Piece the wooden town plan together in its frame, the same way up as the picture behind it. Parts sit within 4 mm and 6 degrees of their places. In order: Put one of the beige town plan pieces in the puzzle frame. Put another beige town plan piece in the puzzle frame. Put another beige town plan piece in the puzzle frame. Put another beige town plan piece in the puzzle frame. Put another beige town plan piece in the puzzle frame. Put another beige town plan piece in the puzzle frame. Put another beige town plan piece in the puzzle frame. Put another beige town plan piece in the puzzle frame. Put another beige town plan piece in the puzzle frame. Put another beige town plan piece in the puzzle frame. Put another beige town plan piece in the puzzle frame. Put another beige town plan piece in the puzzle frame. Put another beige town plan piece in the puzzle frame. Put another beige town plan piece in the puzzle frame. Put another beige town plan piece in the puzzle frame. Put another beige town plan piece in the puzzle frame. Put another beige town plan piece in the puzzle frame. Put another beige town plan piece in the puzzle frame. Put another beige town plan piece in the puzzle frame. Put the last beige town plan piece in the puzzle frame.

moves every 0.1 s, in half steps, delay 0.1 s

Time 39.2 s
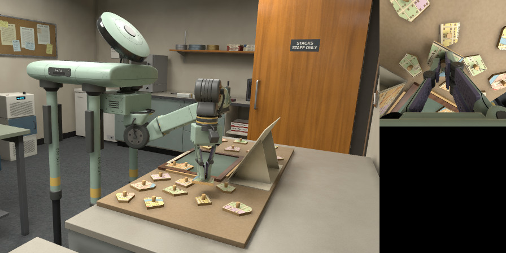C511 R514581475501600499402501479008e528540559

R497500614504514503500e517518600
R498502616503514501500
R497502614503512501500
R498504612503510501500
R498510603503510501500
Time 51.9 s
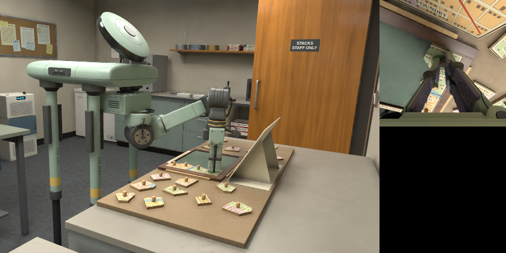C511 R526591516500600500494500400008e528545606

hold
hold
R500502500500500500511
hold
hold
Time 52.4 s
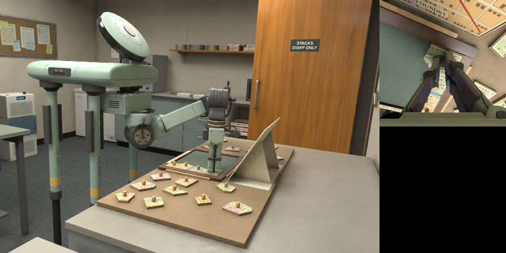C511 R526591516500600500493500400010e528545606

hold
hold
hold
R496472495500500500515
R488448488500502500500
R457450461500504500500
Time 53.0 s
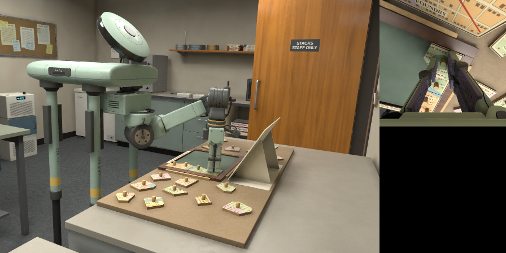C511 R526589516500600500493500400019e527544605

R428468433500506500500
R413486420500506500500e516494404
R415496423500506500500e519512400
R433500439500508500500
R452500454
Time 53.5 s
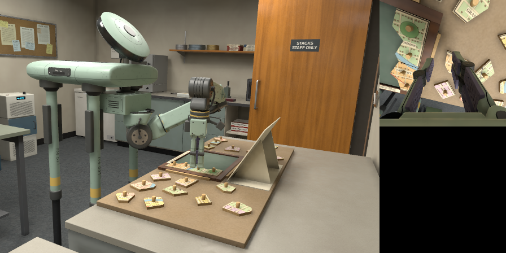C511 R506581498500600501487501401034e529538581

R474500479498502501500
hold
hold
hold
R502516499500502500487
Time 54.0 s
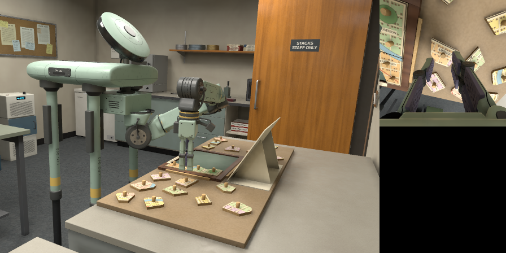C511 R501581493500600500486500401034e529537578

R502530499
R501540502
R501540502
R500532500
R500522500
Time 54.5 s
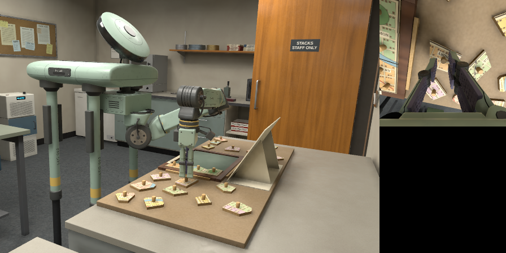C511 R502590494500600500485500401021e531541578

R500512500
hold
hold
R500500500500500500479
hold
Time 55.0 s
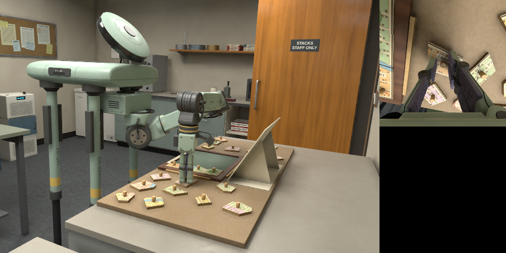C511 R502592493500600500485500401021e531542578

hold
hold
hold
hold
hold
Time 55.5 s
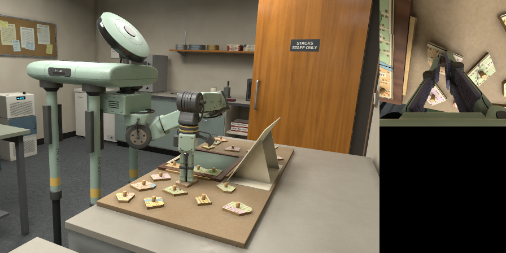C511 R502592493500600500485500401009e531542578

hold
hold
hold
R500482500
R499466503500502500500
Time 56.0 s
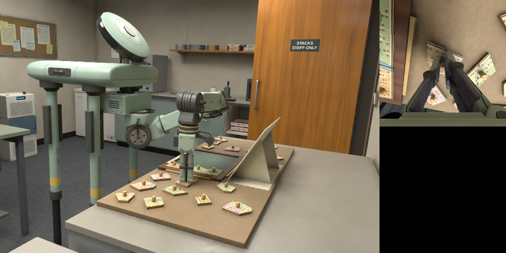C511 R502592493500600500485500401008e531542578

R498460510500514500500
R500462518500528500500e503506512
R498472528501542502500e509520514
R497484535501554502500
R496490537502560499500
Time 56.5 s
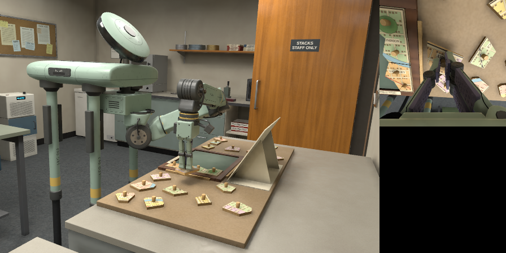C511 R501583498500600500461499408008e531542581

R497494539502566499500
R497496539500570500500e505516529
R496498537500572500500e499504534
R495498540502576499500e496498537
R495500540502578499500e494496538
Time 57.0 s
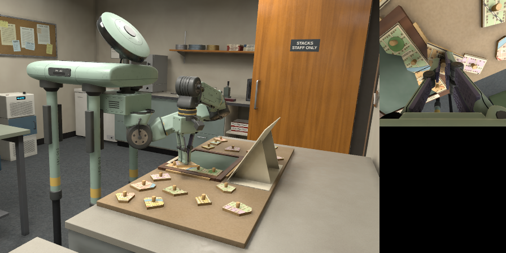C511 R500581510501600500409500458008e532547590

R497500539501578502500e496504537
R497500539501582502500e494504538
R497500539500582500500e488494544
R494500538502582499500e491500537
R495500540502582499500e491504537
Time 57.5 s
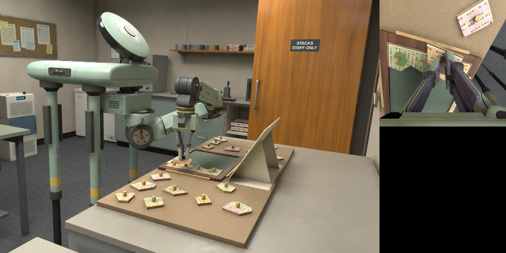C511 R498581521501600500405501532008e530547601

R497500539501580502500e486498544
R497500539501576502500e481492544
R495500540500576500500e480494547
R497500539500572500500e482502542
R497502539502568499500e483504539
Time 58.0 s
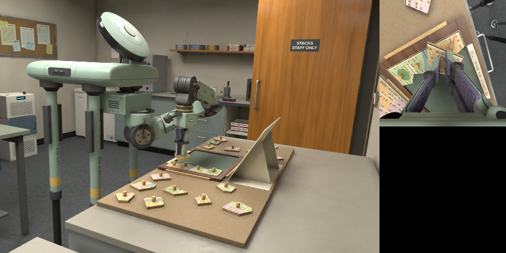C511 R497581532500600499451501587008e526547614

R497504539502564499500e482504542
R496504537501558502500e482508542
R496510537501550502500e479508543
R496516537502540499500e471500547
R497524526500524500500e469492541
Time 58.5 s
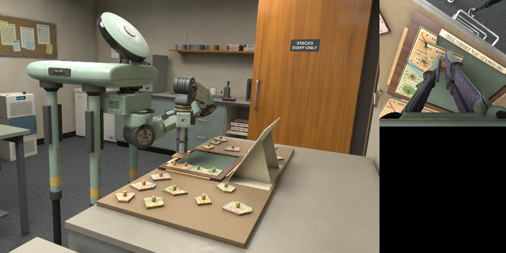C511 R496583541500600500497500600008e521549623

R499530512e482500527
R500522504e492502511
R500508500e498502501
hold
hold
hold
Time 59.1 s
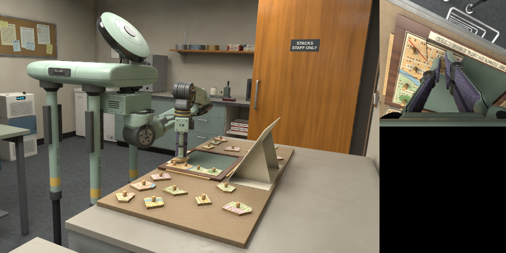C511 R495588544500600500504500600008e517549629

R500502500500502500500
R500504500500504500500
R501508502
R500510500
R499510498
R496508497
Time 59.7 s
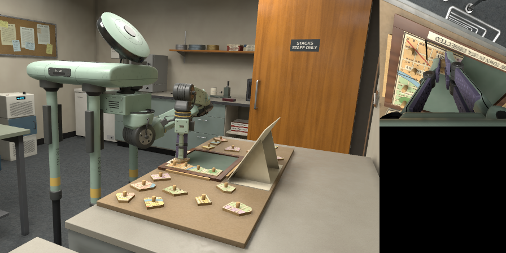C511 R496590544500600500505500600008e517550629

R496506497
R498504496
R499502498
hold
hold
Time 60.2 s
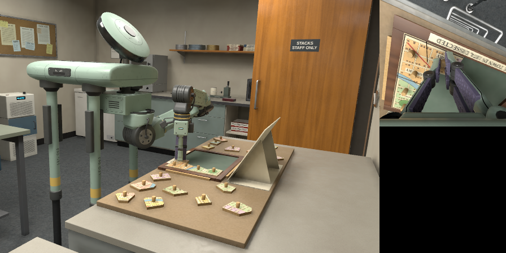C511 R495591543500600500505500600008e518550629

R500500500500500500511
hold
hold
hold
hold
hold
